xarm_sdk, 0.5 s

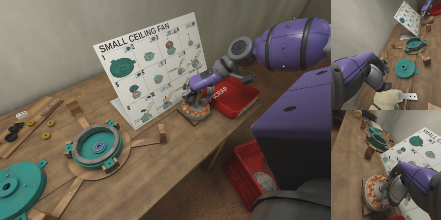R 391 -402 57, 3 4 -100, 62 79 5, 15, tips 17 25 106, 17 68 108, 6 43 75, -10 40 67. L 462 327 263, 0 0 -100, -70 71 0, 28, tips 15 -25 124, 23 -68 126, 6 -68 125, -10 -40 66. Base. Head -40 49. Camera 153 -50 488, 50 -42 -76, -65 -76 0
right.set_servo_cartesian([390.7, -402.4, 57.3, 177.1, 0.0, 141.9])
right.set_gripper_position(136)
right.move_thumb(16.9, 25.3, 106.5)
right.move_index(17.3, 68.1, 107.5)
right.move_middle(6.1, 43.4, 74.6)
right.move_ring(-9.9, 40.1, 66.5)
left.set_servo_cartesian([461.6, 327.3, 263.0, 179.9, -0.1, -135.3])
left.set_gripper_position(252)
left.move_thumb(14.6, -24.8, 123.9)
left.move_index(23.3, -68.3, 125.7)
left.move_middle(5.9, -68.3, 125.3)
left.move_ring(-9.9, -40.4, 66.0)
base.move(0.0, 0.0, 0.0)
head.move(-40.4, 49.2)

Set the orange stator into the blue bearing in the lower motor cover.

right.set_servo_cartesian([390.9, -402.4, 57.7, 177.1, 0.1, 141.9])
right.set_gripper_position(45)
right.move_thumb(17.5, 31.2, 106.5)
right.move_index(18.0, 58.6, 107.6)
right.move_middle(6.3, 43.5, 75.0)
right.move_ring(-9.9, 40.4, 66.9)
left.set_servo_cartesian([461.7, 327.3, 263.0, 179.9, -0.1, -135.3])
left.set_gripper_position(257)
left.move_thumb(14.6, -24.3, 123.9)
left.move_index(23.3, -68.6, 125.3)
left.move_middle(5.9, -69.1, 125.2)
left.move_ring(-9.9, -40.6, 65.9)
base.move(0.2, 0.2, 0.0)
